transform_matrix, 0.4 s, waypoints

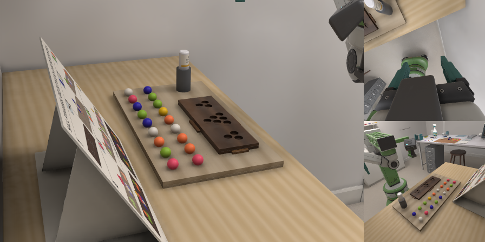R 647 -272 257, -1 0 -100, 4 -100 0, 83. Camera 954 1120 532, -10 -89 -44, -99 10 1
matrix: 0.999 0.044 -0.006 0.647 0.044 -0.999 0.001 -0.272 -0.006 -0.001 -1.000 0.257; gripper: 0.083

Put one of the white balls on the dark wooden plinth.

matrix: 0.995 0.103 -0.004 0.749 0.103 -0.995 0.001 -0.210 -0.004 -0.002 -1.000 0.228; gripper: 0.075
